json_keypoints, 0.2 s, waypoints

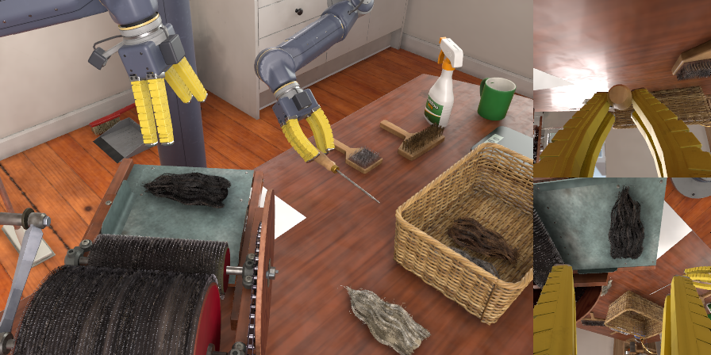R 562 -234 306, 19 16 -97, -62 78 0, 110. L 533 116 67, 79 -1 -62, 1 100 0, 22. Camera 1224 -517 766, -63 44 -64, 57 82 -1
{"right": {"points": [538.3, -252.6, 421.9, 602.1, -284.7, 305.7, 521.2, -183.1, 305.7]}, "left": {"points": [438.2, 117.3, 140.6, 533.1, 136.9, 66.7, 532.5, 94.9, 66.8]}}

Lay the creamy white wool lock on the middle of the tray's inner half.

{"right": {"points": [538.3, -252.6, 421.8, 602.1, -284.8, 305.6, 521.2, -183.2, 305.6]}, "left": {"points": [440.7, 109.5, 156.0, 535.0, 123.8, 81.5, 534.8, 93.0, 81.8]}}
